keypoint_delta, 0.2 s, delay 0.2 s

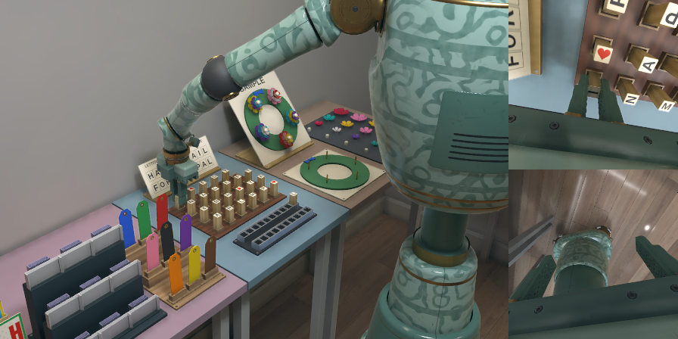R 634 838 1532, 0 100 0, 99 0 -10, 110. L -192 888 1430, 0 100 0, 75 0 -66, 15. Base. Camera 924, 0 49 87, 100 -1 0

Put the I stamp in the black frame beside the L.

R500500500 L500473500490501509512501489
